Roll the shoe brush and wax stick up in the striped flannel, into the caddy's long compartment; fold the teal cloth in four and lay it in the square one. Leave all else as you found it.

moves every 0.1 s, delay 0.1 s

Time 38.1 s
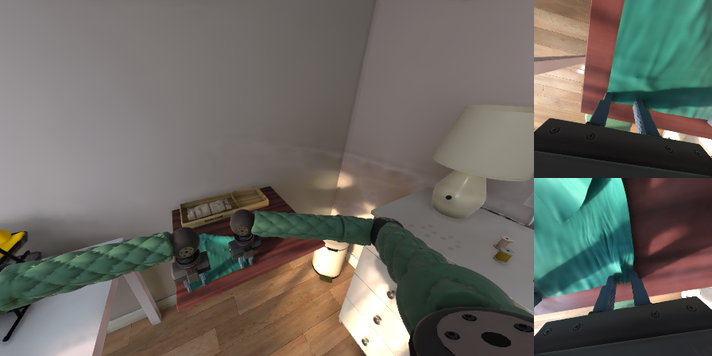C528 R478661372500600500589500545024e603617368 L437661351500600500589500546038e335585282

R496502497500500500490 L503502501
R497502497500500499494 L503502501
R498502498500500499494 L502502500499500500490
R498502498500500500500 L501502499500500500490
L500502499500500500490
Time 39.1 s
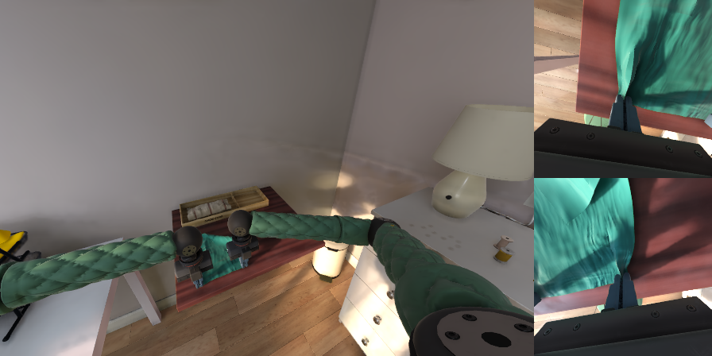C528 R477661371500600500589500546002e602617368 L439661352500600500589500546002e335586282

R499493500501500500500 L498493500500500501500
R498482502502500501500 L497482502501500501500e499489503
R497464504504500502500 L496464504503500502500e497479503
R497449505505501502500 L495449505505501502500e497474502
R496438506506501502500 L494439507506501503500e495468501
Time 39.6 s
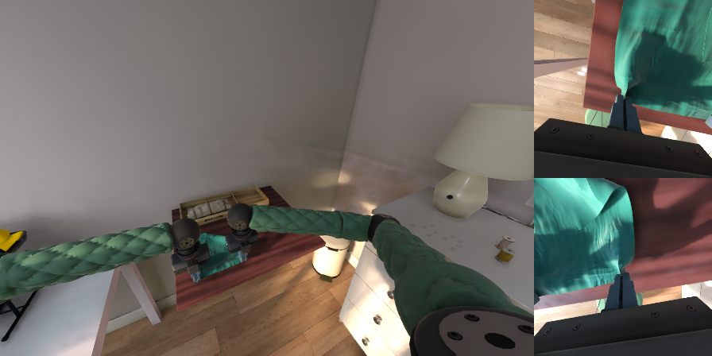C528 R476647373498600505589500545002e601612370 L437647353498600504589500545002e334577282

R495437507506501502500 L493437508506501503500e497466502
R494437508506500503500 L493437508506501503500e496466500
R494436508506500503500 L492436509506501503500e498467500
R495437508505501503500 L493437508506501503500
R494439510506501503500e487472514 L492438510506501503500e500468500
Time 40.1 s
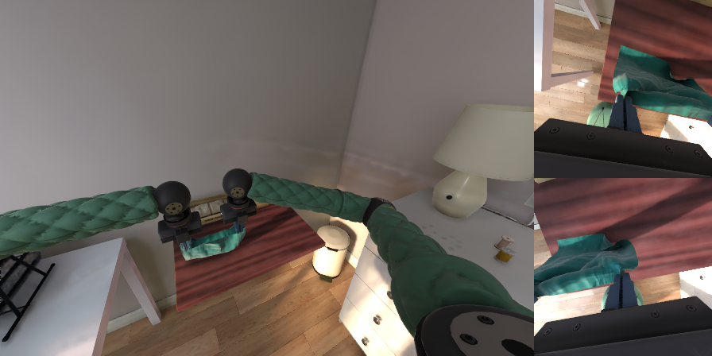C528 R473614378492598516590500544002e596599378 L434614359493598516590500544002e332558282

R490460517505501502500e491469513 L488460518505500503500e503479500
R486482528504501501500e495464512 L484483528504500502500e504493503
R483509535e496478507 L481510534e505508505
R483528536e492499503 L481528535500500500500
R482537536499500500500e488512501 L481536535498500500500
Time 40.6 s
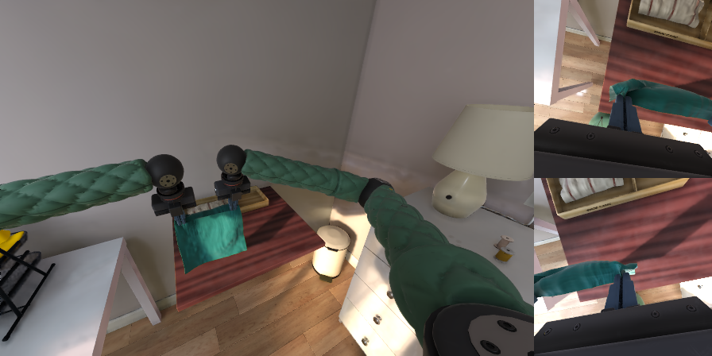C528 R466608393490597521590500543002e593586383 L426608374490597521590500543002e333554283

R483537536498500499500e485517501 L481538535498500500500
R483535535497500499500e480515502 L481536534498500499500
R483536535497500498500 L481536534497499498500
R483536535498500498500 L481535534497499499500
R485533532498500498500 L483534531497500499500
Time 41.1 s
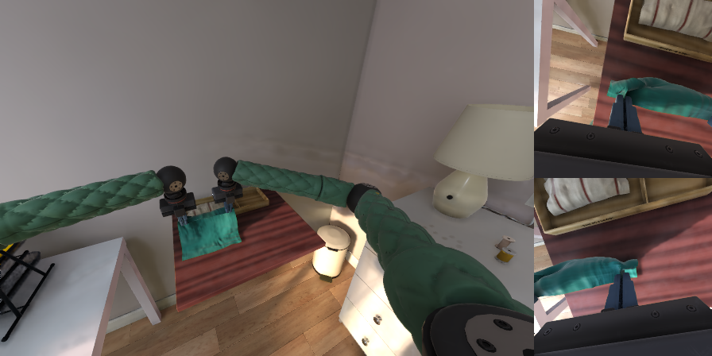C528 R457627412493599515590500543002e584593384 L417627393493599515590500543002e338564289

R488527525498500499500 L486527524498500499500
R493518516499500499500 L490518515e509511509
R497509508 L495509506500500500500
hold
R501501499 L499500498
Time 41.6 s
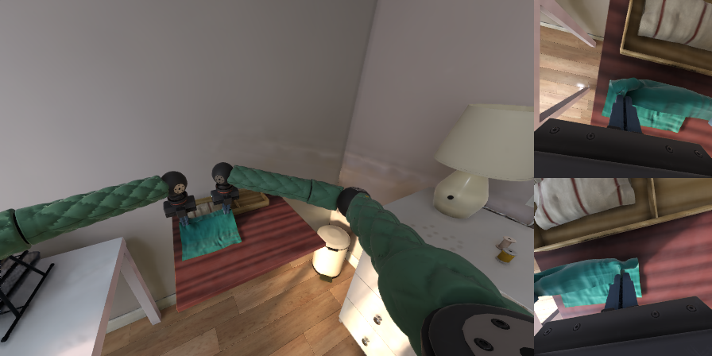C528 R453635420494599513590500544002e579595384 L413636401494599513590500543002e342568292

hold
hold
hold
R504506493499501499500 L500506492499500500500
R508512486498501498500 L503511485497500499500
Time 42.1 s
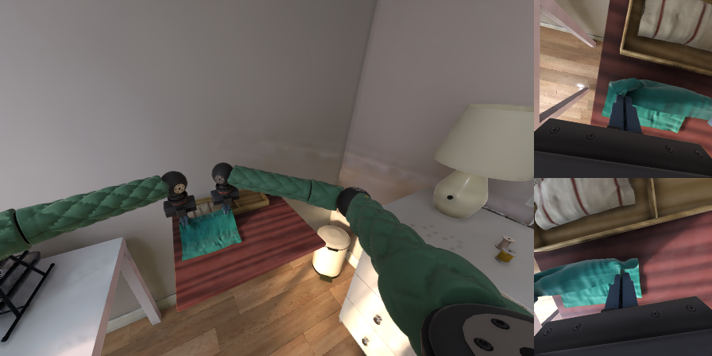C528 R453636419494599512590500543002e579596383 L413636400494599513590500543002e341569292

R512520477496501498500 L507519475496500499500
R516527469495501497500e509515493 L509526468495501498500
R519532465494502496500e511515492 L511531464494501498500
R519533466494502496500e510516492 L511533464493500498500
R515533473495501497500 L510533471494500498500
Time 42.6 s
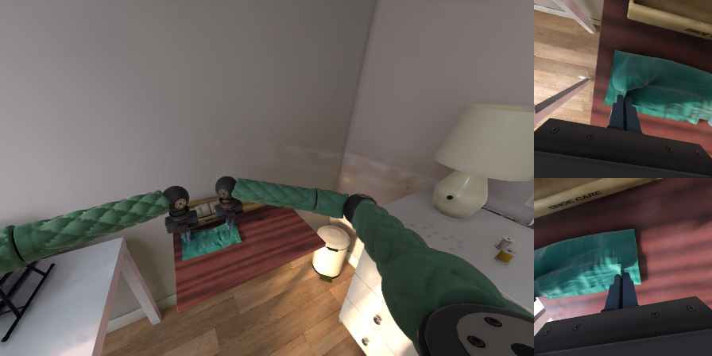C528 R460650404498600503591501541003e586602380 L419650386499600504591500542002e339577288

R509531481497501497500 L507531480496500499500e504519500
R503525491 L503524491e506512504
R500520496499501498517 L501519496499500501517
R502510499500500499500 L497511496499500500500
R506503501500500500536 L494505495499500500536
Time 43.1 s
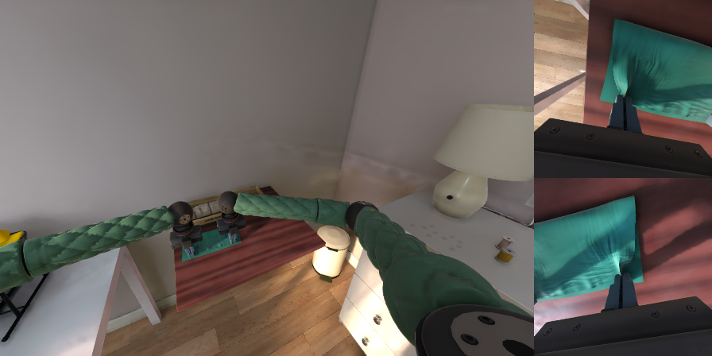C528 R462661400500600500591500541013e586607378 L421661381500600500591500541010e339582287

R509502502 L492501494
R508502502 L493501495
L495501497
L498501498
R501502499
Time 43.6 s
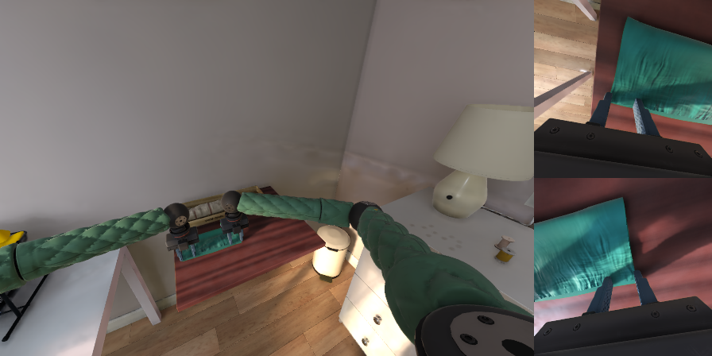C528 R465661401500600500591500541038e589607378 L418661380500600500591500541038e338582286

hold
R501501499 L500500498
R501494499 L500492498
R499484499500500499505 L498482498
R490472498 L490469494
R478469498501500500516 L479462488e487482487
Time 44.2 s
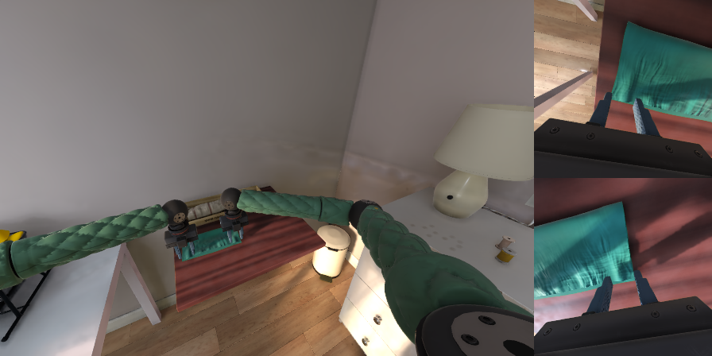C528 R463654401500600500591500540043e587604378 L416654379499600500591501541038e336579283

R463480498 L464462483e480480476
R452492500500501500512 L453467479e476483467
R448501500 L451472477e477487465
R453503500 L456475479e481491468
R472508500 L470481485e489493480
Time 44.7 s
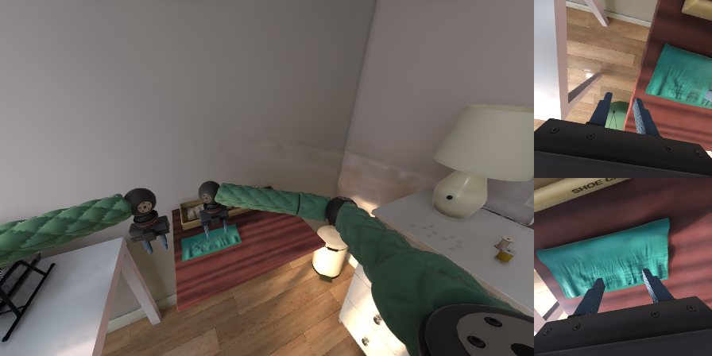C528 R441651402501600500592499540066e565605383 L395637369500600500591500541038e324569266

R489513499 L480486490
R499510500 L492493495
hold
hold
hold
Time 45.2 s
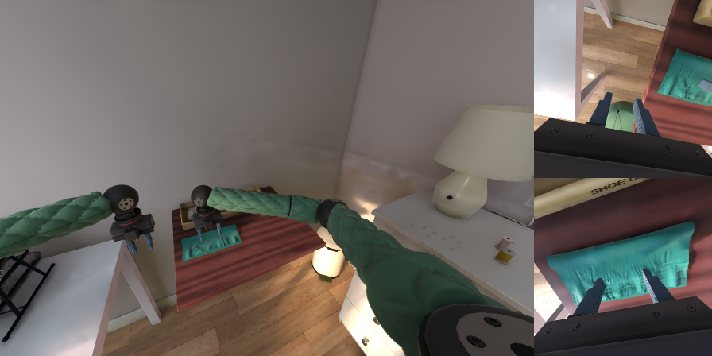C528 R437655402500600500592500540066e562607383 L389634367500600500591500541038e321567261

hold
hold
R503498500
hold
hold
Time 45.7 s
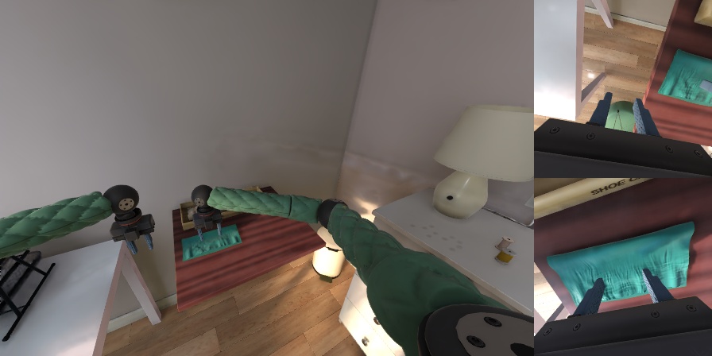C528 R438655402500600500592500540066e562607383 L389634367500600500591500541038e321567261

hold
hold
R501504499500499500500
R501509499500498500500
R501512500
R501512500
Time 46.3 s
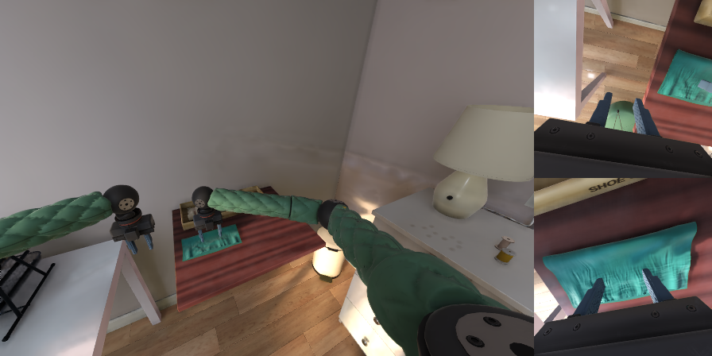C528 R438658402500600500591500541066e562608382 L389634367500600500591500542038e321567261

R501510499
R501507499500500500485
Re496499501 L501498499
R502503499500500500490
R502503500500500500490
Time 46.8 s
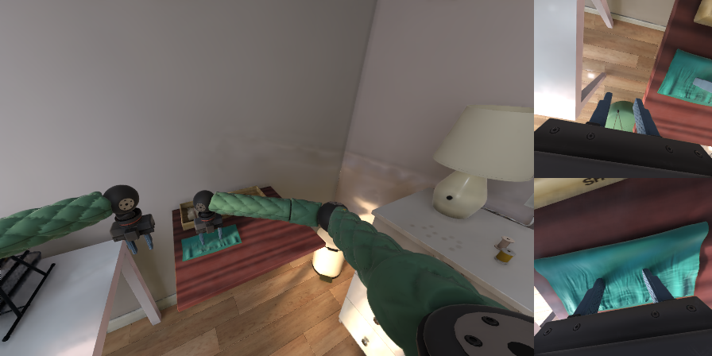C528 R437661402500600500591500541053e562609382 L389634367500600500591500541038e321567261

R502503500500500500490
R503503500500500500490
R503503500500500500490
R503503500500500500490
R503503500500500500490
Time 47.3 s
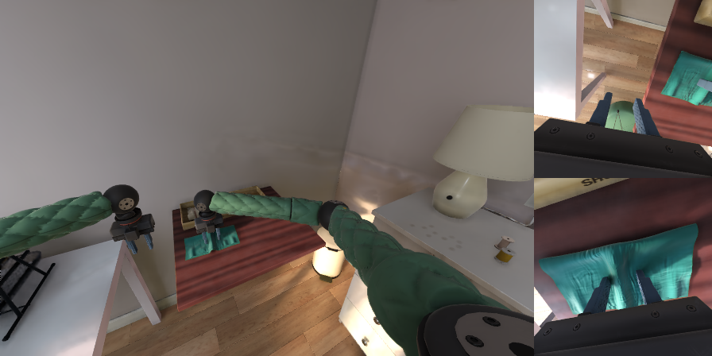C528 R438661403500600500591500541046e563608382 L389634367500600500591500542038e321567261

R503503500500500500490
R503503500500500500490
R503503500500500500490
R502503499500500500490
R502503499500500500490
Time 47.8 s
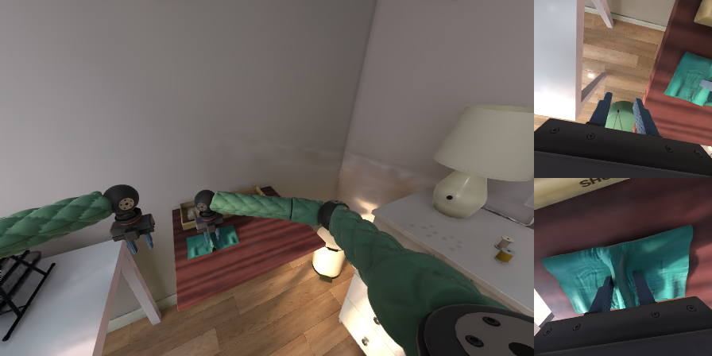C528 R438661403500600500591500541026e563608382 L389634367500600500591500541038e321567261

R502503499500500500490
R502503499500500500492
R501503499500500500492
hold
hold
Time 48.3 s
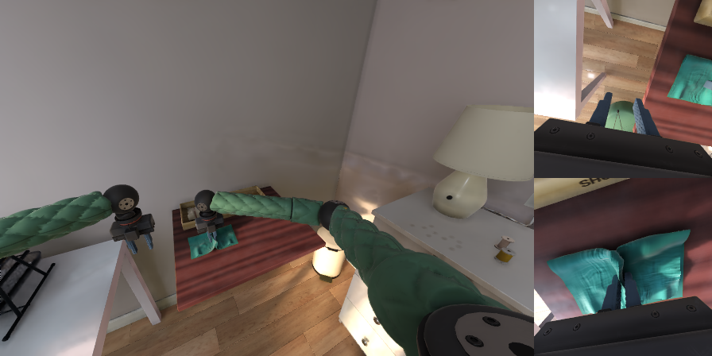C528 R438661403500600500591500542008e563608382 L389634367500600500591500542038e321567261

R502494499500500500495
R502483499
R501468500
R501458499
R501453499
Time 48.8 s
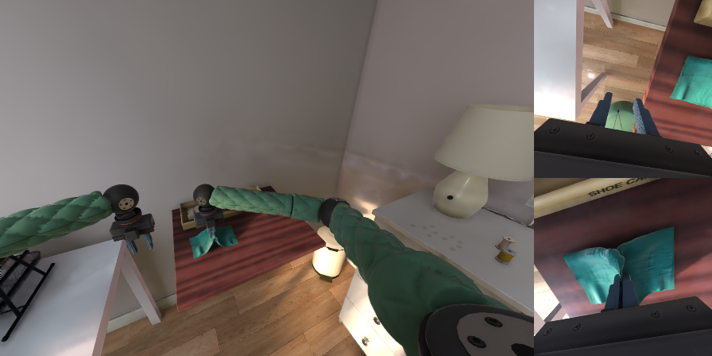C528 R439649402500600500591500542002e564604383 L389634367500600500591500542038e321567261

R501452499500500500490
R500451502e489478508
R498455506
R492461521
R486470537500499500500
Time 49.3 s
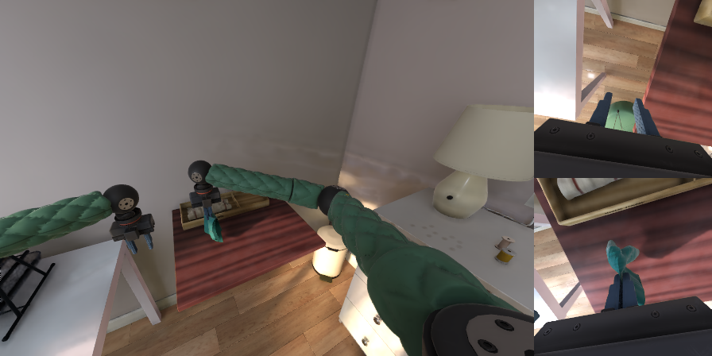C528 R437625407500600500591500542002e560593388 L389634367500600500591500542038e321567261

R481485548
R479494555
R478499558e457487502
R479501559e453485501
R488506556e458490499
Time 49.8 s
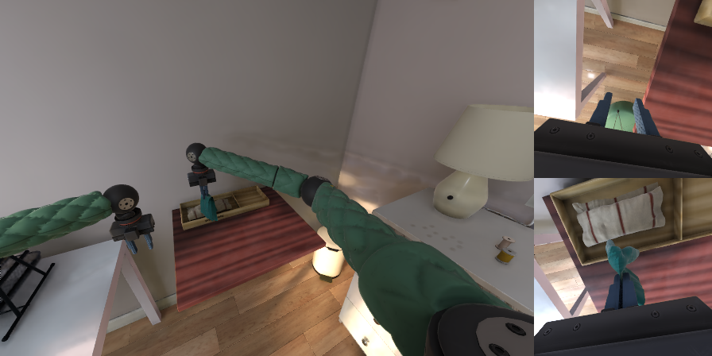C528 R426622436500600499591500542002e542585389 L389634367500600500591500542038e321567260

R499513554e465495498
R515522545e482503498
R527528534501499500500e498509497
R536530527e507512498
R537527522e510512498
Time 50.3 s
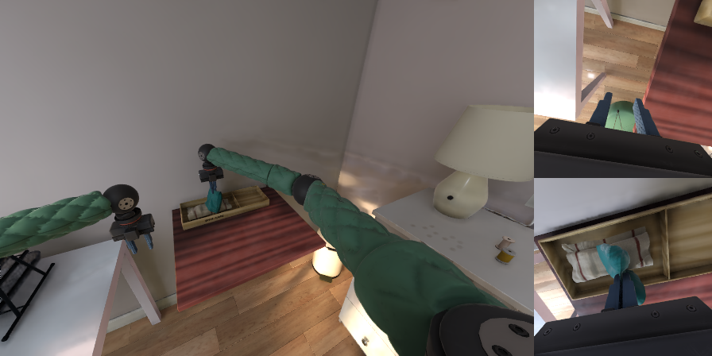C528 R434634459500600500590500543002e540586389 L389634366500600500591500541038e321567260

R539524520e512512498
R538519518500500501500e512511498
R538517518499500503500e513510498
R537517516498500505500e515511497
R534516515495500512500
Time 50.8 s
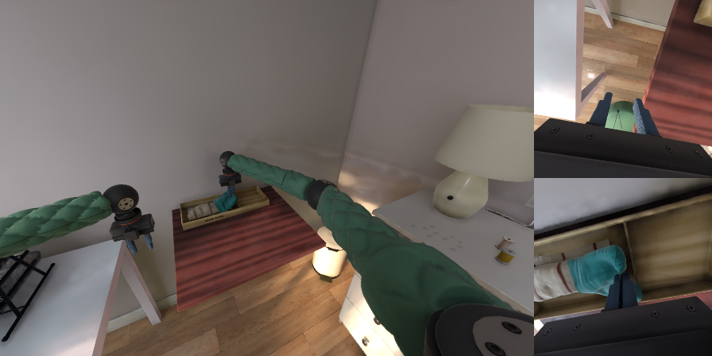C528 R454646469496600498590504543002e554591388 L389634366500600500591500542038e321567260

R532516514491500518500
R529516513490500521500
R527513512491501520500
R526509510492501517500
R525505510493500514500
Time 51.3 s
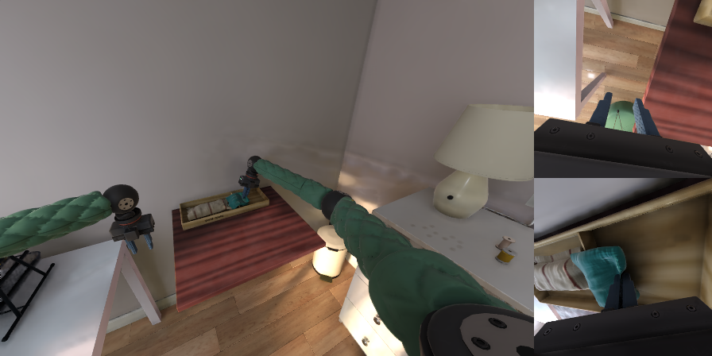C528 R469654476463591482583541539002e567601384 L389634366500600500591501542038e321567260

R522502509495500512500
R521502509496500510500
R520501508496500509500
R516501506496500507500
R510500503498500504500
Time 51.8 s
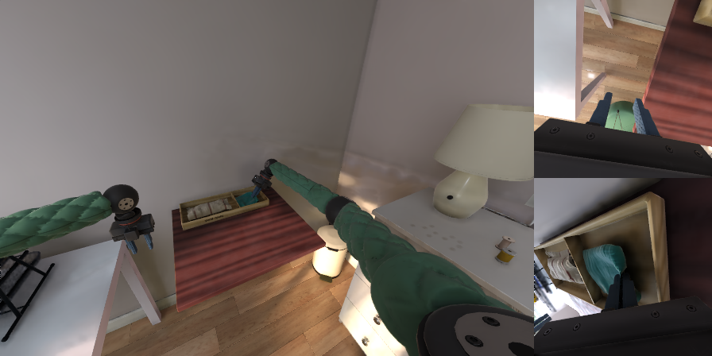C528 R480656482447581474573559534002e569605382 L389634366500600500591501542038e321567260

hold
hold
hold
hold
R499498498500500500513
hold
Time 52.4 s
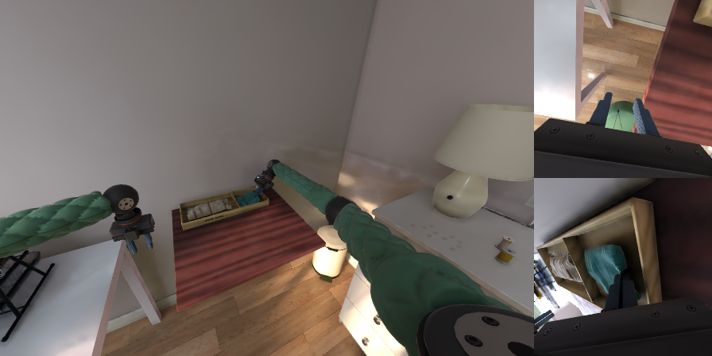C528 R481656482446580474572560534002e569605382 L389634366500600500591501542038e321567260

R498498498
R499497498
R504491500e487492504
R510484503e490488505
R517474505e494485506
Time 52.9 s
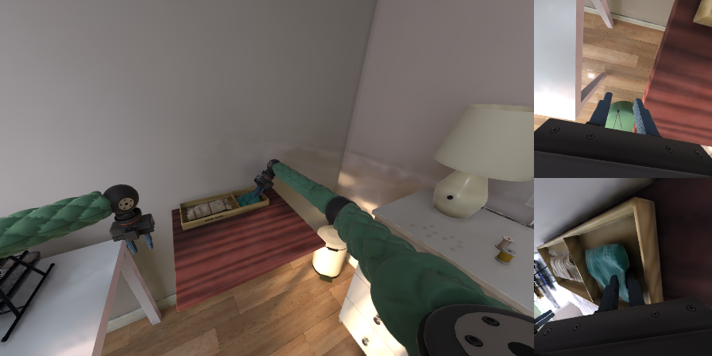C528 R482654482446580474572560534015e570603383 L389634366500600500591501542038e321567260

R523467504501500498512
R525463492505500491500
R523466477508500483525
R520469466510500479500
R518472461511500477513
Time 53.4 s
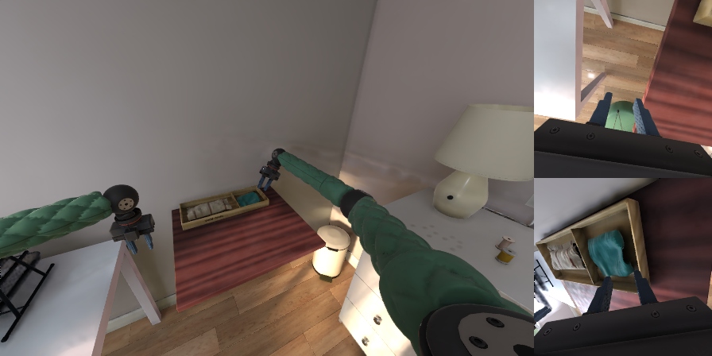C528 R494638478461590482581544539042e589595381 L389634366500600500591501541038e320567260

R518474461511500476500
R516476464510500478505e515481500
R512481472507500483500e507485501
R507487481505500489500
R503492489502500494500
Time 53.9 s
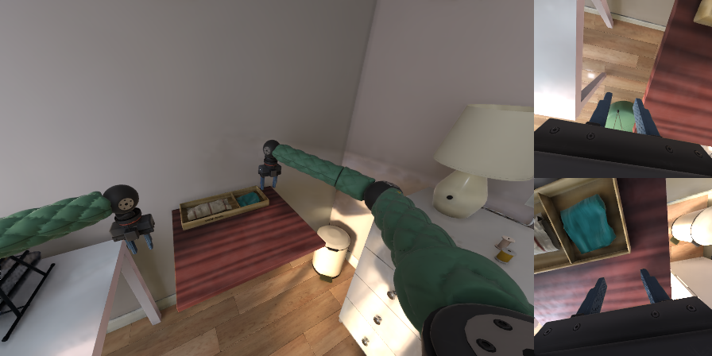C528 R502627461496600499590504543060e601586380 L389634367500600500591500542038e320567261

hold
hold
hold
hold
hold
R499498498
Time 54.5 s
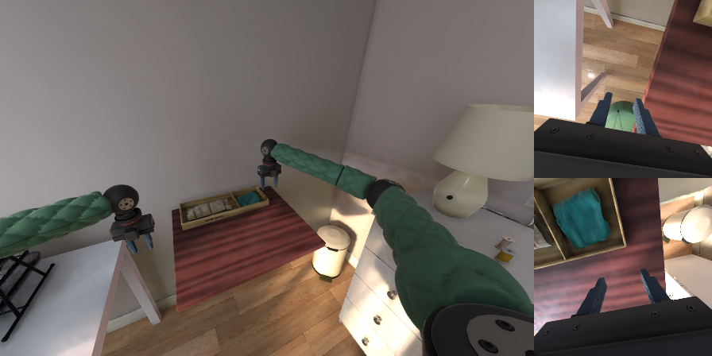C528 R502626459500600500590500543060e601585380 L389634367500600500591501542038e320567260

R498498498
R499498498
hold
hold
hold
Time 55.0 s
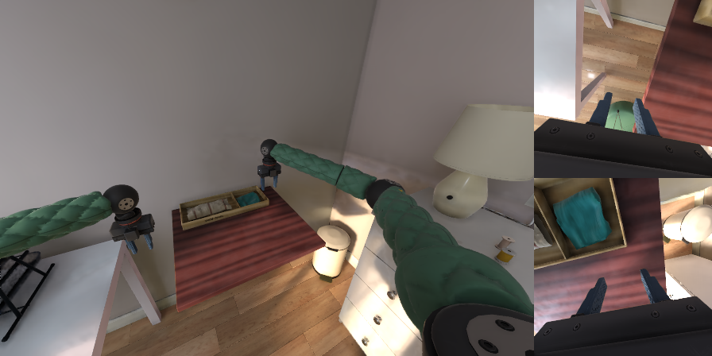C528 R502626459500600500590500543060e601585380 L389634367500600500591501542038e320567260

hold
hold
hold
hold
hold
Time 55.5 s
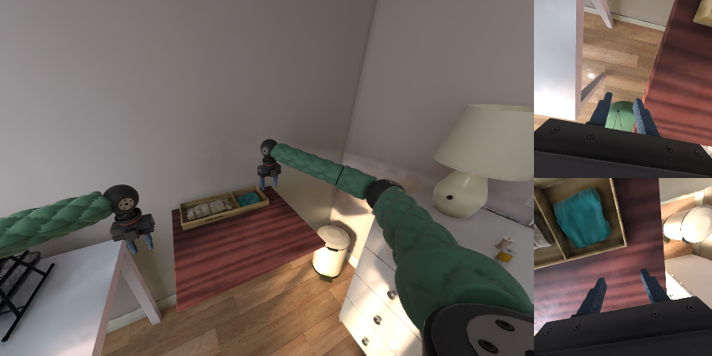C528 R502626459500600500590500543060e601585380 L389634367500600500591501542038e320567260

done
